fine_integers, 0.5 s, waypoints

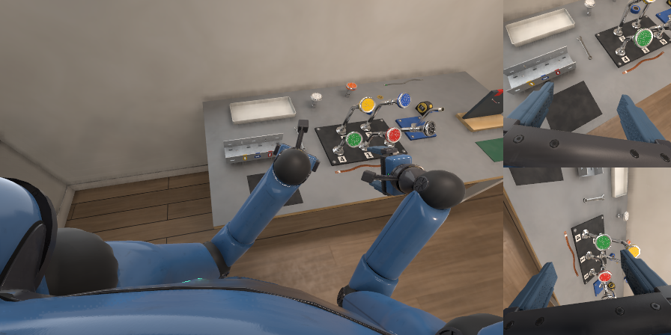R 510 -275 342, 70 12 -71, 66 29 70, 94. L 510 -47 340, 70 -12 -71, -25 -96 -8, 94. Base. Camera 98 18 868, 54 10 -84, 19 -98 0
50968,-27472,34166,14302,20342,7260,9400,50975,-4750,34027,28492,-4153,11949,9400,0,0,0

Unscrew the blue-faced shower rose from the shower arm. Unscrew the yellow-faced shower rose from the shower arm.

51081,-27793,34023,14329,20354,7296,9400,51101,-5102,33949,28531,-4176,11934,9400,4510,-9381,678
